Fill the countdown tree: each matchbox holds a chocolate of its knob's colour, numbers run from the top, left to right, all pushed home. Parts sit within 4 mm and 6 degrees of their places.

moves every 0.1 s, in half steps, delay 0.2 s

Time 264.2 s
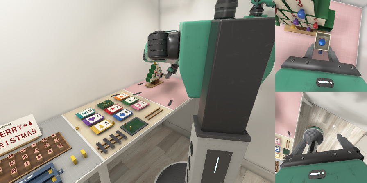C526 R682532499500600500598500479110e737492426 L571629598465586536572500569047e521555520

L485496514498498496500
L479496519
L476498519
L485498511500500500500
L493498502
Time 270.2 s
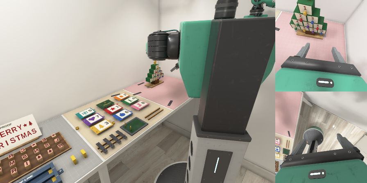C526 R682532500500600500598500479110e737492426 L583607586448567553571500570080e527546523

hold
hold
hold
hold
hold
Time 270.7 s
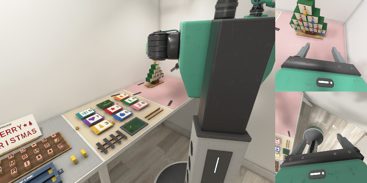C526 R682532500500600500598500479110e737492426 L583607586448567553571500570080e527546523

done
